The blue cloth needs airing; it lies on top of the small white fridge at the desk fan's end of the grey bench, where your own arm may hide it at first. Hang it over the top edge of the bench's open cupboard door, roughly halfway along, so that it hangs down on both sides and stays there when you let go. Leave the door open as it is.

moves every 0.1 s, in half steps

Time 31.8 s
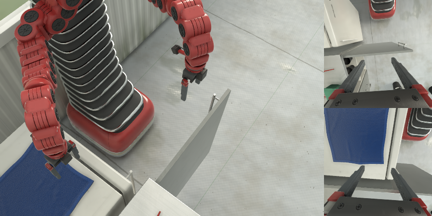C560 R422775351500600500560500580080e407712398 L528749415500600500560500580080e509683461

R499496503 L498498508
R497506504 L513498516e508520502
R496522505e488498499 L537498528e527530513
R490544507e491520505 L569500545e550530526
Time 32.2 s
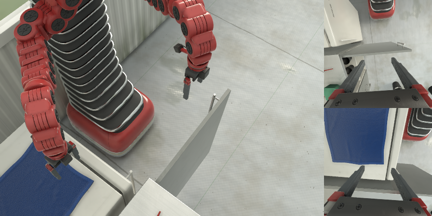C560 R421777351500600500559500580080e406713398 L532749417500600500560500580080e510686461

R487560509e506552511 L595500560e567506537
R486572512e524580515 L610500571e578492549
R486578512e529586516 L613500581
R479576511e525578516 L613498585
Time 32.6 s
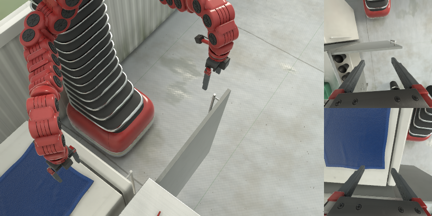C560 R419790352500600500560499580080e408723400 L550749429500600500560500580080e523688469

R472572515e518570517 L609496587
R462566518498498501500e516564521 L607496591
R454558520e516560521 L602496595
R447550524498498501500e519558519 L600498599
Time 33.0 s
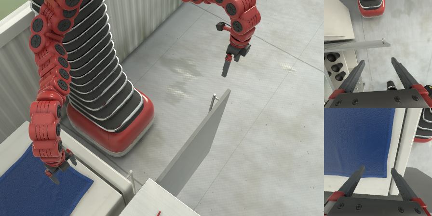C560 R412801355500600500559500581080e410734404 L569749444500600500560500580080e535687478

R440542527500496500500e522558516 L595498603
R436536529e517554511 L590498606
R433534531501496502500 L587498608
R440526527 L576498600
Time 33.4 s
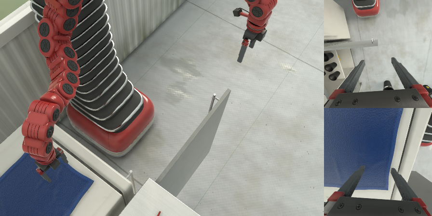C560 R401808359501600500557500582080e413744407 L585749461500600500560500580080e545688489

R450520522 L562498587
R465512516499498503500 L540498563
hold
R493500504 L503500514
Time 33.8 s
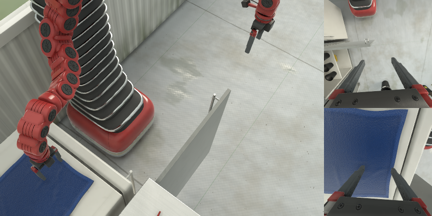C560 R396811362500600500556500583080e412747408 L592749470500600500560500580080e551682497

R498498501500500500500
hold
hold
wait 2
R499496503 L497498506
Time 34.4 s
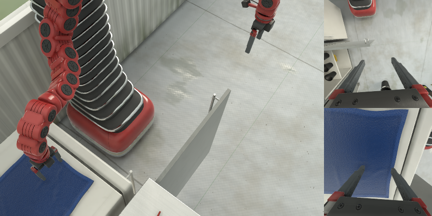C560 R396811362500600500556500583080e411747408 L592749470500600500560500580080e551682497

R498494505 L495496507e501486506
Le501482506
L493496508
hold
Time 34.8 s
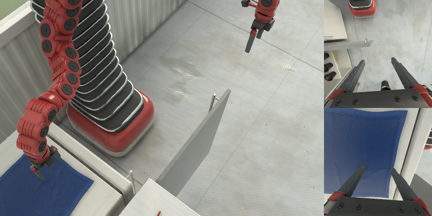C560 R396810362500600500556500583080e412747408 L592749471500600500560500580080e551678498

hold
hold
hold
R498510505
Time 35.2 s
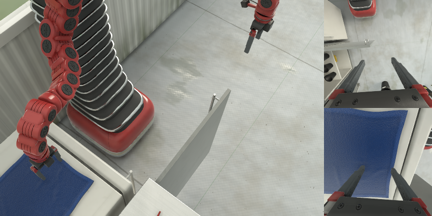C560 R396811362500600500556500583080e412747408 L592750471499600501560500580080e550678498

R496528509
R496540509
R498540508
R498528505
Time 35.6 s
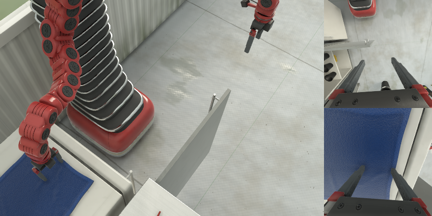C560 R395817363500600500556500583080e411750409 L592749471500600501560500580080e550677498

R498516505
R499506503
R499504503
R499504503
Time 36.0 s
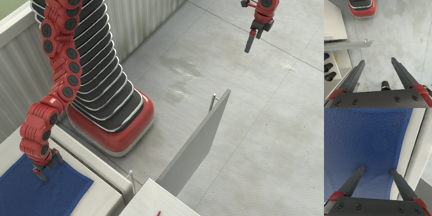C560 R395819363500600500556500583080e411752410 L592749471500600501560500580080e550677498

R499504503500502500490
R499504503500502500490
R499502503500500500490
R499502503500500500490
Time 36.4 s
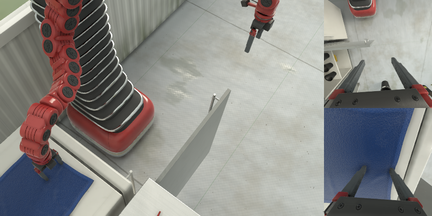C560 R395819363500600500557500582066e411752409 L592749471500600500560500580080e550677498

hold
hold
R499502503500500500490
R499502503500500500490
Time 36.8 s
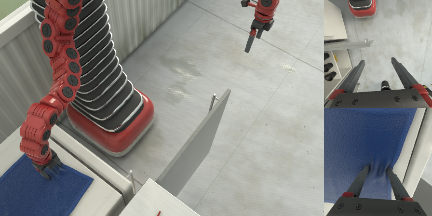C560 R395819363500600500557500582057e411752409 L592749471500600500560500580080e550677498

R499502503500500500497
hold
hold
hold
R499502503500500500490
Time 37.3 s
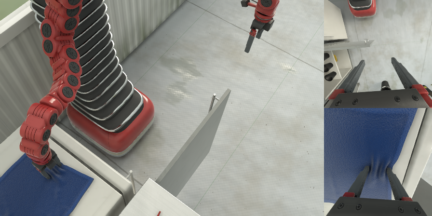C560 R395819363500600500557500582054e411752410 L592749471500600500560500580080e550677498

R499502503500500500490
R499502503500500500497
hold
R499502503500500500490
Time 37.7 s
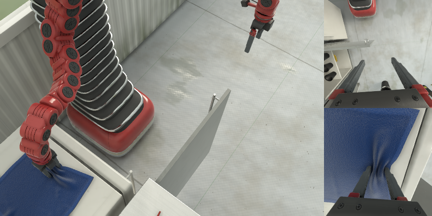C560 R395819363500600500557500582041e411752410 L592749471500600500560500580080e550677498

R499502503500500500490
R499502503500500500497
hold
R499502503500500500490
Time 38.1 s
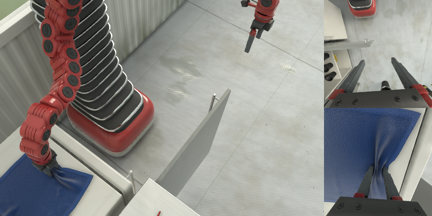C560 R395819363500600500557500582029e411752410 L592749471500600500560500580080e550677498

R499502503500500500490
R499502503500500500497
hold
R499502503500500500492
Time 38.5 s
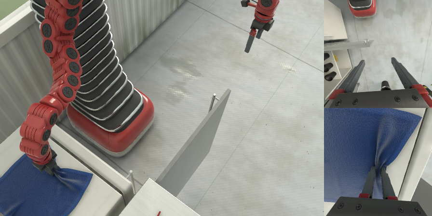C560 R395819363500600500557500582017e411752410 L592749471500600500560500580080e550677498

R499502503500500500492
R499504503500500500494
R499502503500500500494
hold
hold
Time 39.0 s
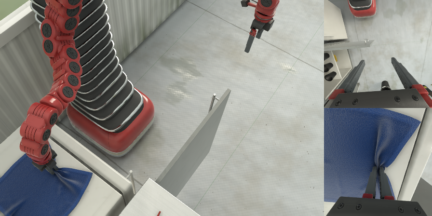C560 R395819363500600500557500582008e411752410 L592749471500600500560500580080e550677498

hold
hold
R497476499494498501500
R497446495486498503500
R497410490478496505500
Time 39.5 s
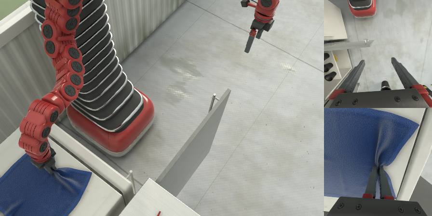C560 R395814362500600495556505582008e413751410 L592749471500600501560500580080e550677498

R499386489472496506500
R499370489468496508500e560458511
R501366486467496506500e557452510
R509366484465494507500e557446509
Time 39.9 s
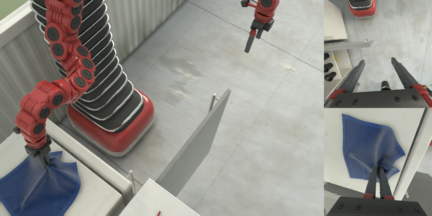C560 R395793360496597476554522581008e423744413 L592749471500600501560500580080e550677498

R521366480465490507500e557440510
R533370476465488507500e561438513
R545372474464486505500
R558378472464484505500
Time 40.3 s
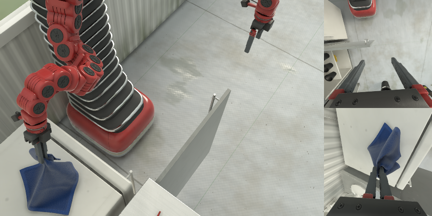C560 R400771356496590456548541578007e433734415 L592749471500600501560500580080e550677498

R566380467463482504500
R577388466463480504500
R583394465463480504500
R589398467465478503500
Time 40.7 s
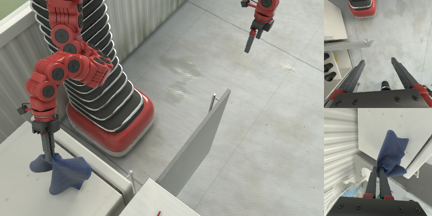C560 R414753349500578438538557572007e443726418 L592749471500600501560500580080e550677498

R592396465465478503500e551474520
R590398466465478503500e548478522 Le503520496
R589402467465478503500e543486522
R580418471470480502500e535488515
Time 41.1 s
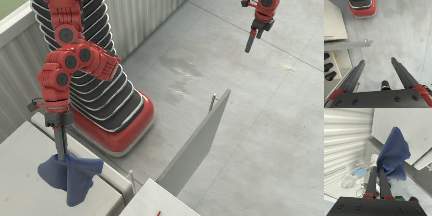C560 R429736343508564424528572564007e451721422 L592749471500600500560500580080e550677498

R563432478476484501500e523494510
R538456487485490501500e514502506
R516476496
hold
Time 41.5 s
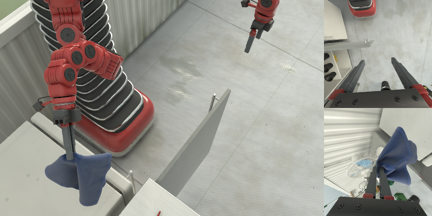C560 R436729341512558420524577559007e454720423 L592749471499600501560500580080e551677499

hold
hold
R499498503498500501500
hold
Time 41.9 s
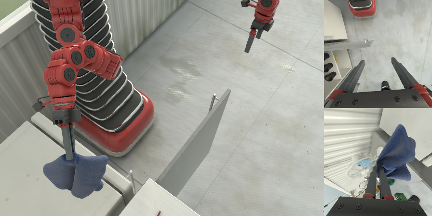C560 R436729341512558419524577559007e454720423 L592749471500600501560500580080e551677499

hold
hold
hold
hold
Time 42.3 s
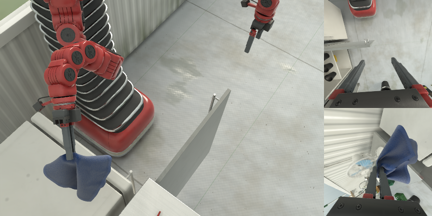C560 R436729341512558419524577559007e454721423 L592749471500600501560500580080e551677499

hold
hold
hold
hold
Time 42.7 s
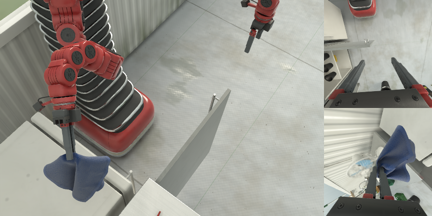C560 R436729341512558419524577559007e454721423 L592749471500600501560500580080e551677499

hold
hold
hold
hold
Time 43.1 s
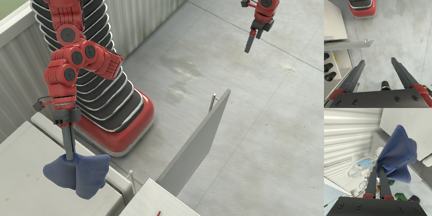C560 R436729341512558419524577559007e454721423 L592749471500600501560500580080e551677499

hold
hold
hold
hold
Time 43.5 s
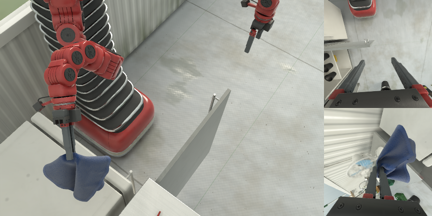C560 R436729341512558419524577559007e454721423 L592749471500600501560500580080e551677499

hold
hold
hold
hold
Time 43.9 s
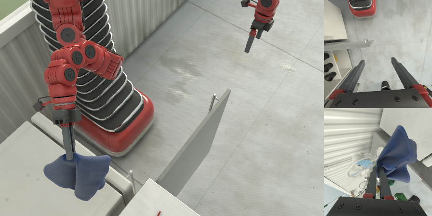C560 R436729341512558419524577559007e454721423 L592749471500600501560500580080e551677499

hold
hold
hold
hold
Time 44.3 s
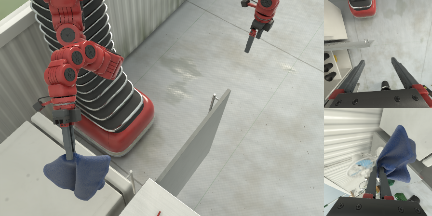C560 R436729341512558419524577559007e454721423 L592749471500600501560500580080e551677499

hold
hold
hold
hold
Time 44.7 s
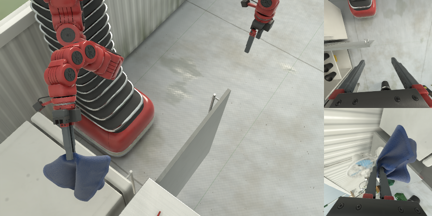C560 R436729341512558419524577559007e454721423 L592749471500600501560500580080e551677499

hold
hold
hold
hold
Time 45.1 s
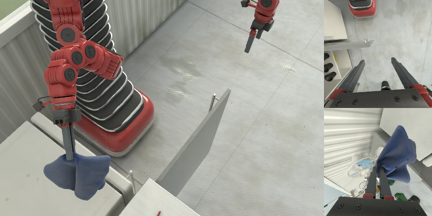C560 R436729341512558419524577559007e454721423 L592749471500600501560500580080e551677499

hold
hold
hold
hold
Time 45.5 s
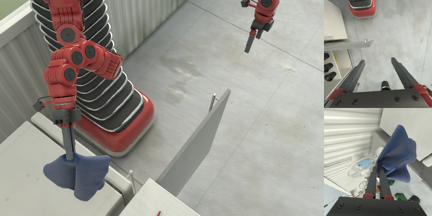C560 R436729341512558419524577559007e454721423 L592749471500600501560500580080e551677499

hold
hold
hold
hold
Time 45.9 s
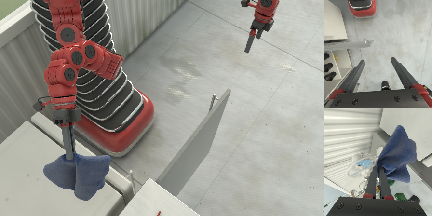C560 R436729341512558419524577559007e454721423 L592749471500600501560500580080e551677499

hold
R528496506499494503500
R558494508497486504500
R599494511497476506500
R623492514496470509500
